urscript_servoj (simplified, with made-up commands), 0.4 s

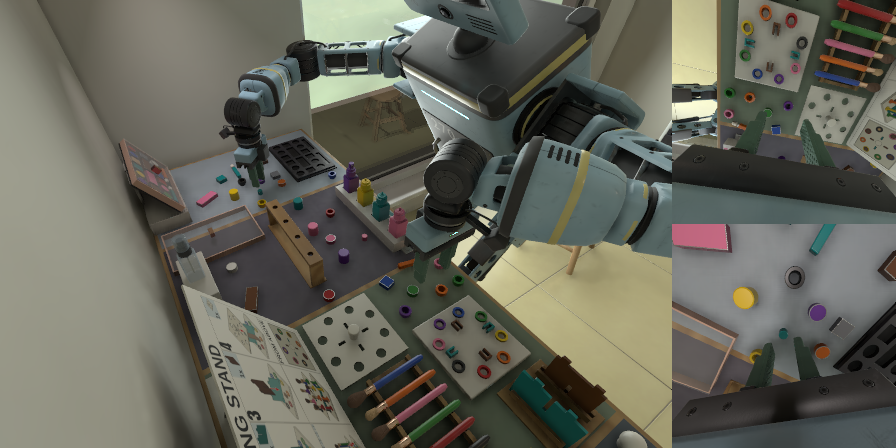R joints 117 43 -92 86 87 -85 83, 581 -274 55, -1 0 -100, -65 -76 0, 28. L joints 151 66 -112 126 -77 88 -27, 410 303 171, 0 0 -100, 100 10 0, 48. Torso joints 345. Base. Camera 728 602 666, -30 -67 -68, -90 43 -3
right: servoj([2.0365, 0.7580, -1.6068, 1.4938, 1.5262, -1.4776, 1.4416])
right: rq_move(190)
left: servoj([2.6328, 1.1554, -1.9528, 2.1970, -1.3513, 1.5311, -0.4774])
left: rq_move(143)
set_torso([0.345])
set_base([0.000, 0.000, 0.0000])

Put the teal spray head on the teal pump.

right: servoj([2.0222, 0.7521, -1.6087, 1.4794, 1.5115, -1.4595, 1.4337])
